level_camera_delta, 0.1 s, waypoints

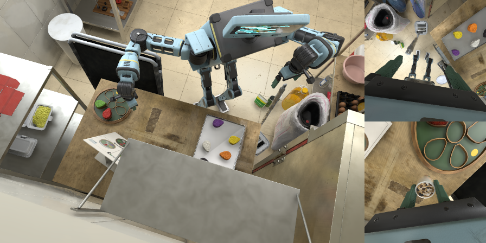R -274 1336 599, -1 100 1, -51 -1 86, 43. L 508 1043 596, 0 100 0, -93 0 -37, 110. Base. Camera 2247, 1 94 35, 100 -1 0

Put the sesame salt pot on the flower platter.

R438501520500501501495 L500501500500500500500 B500500500
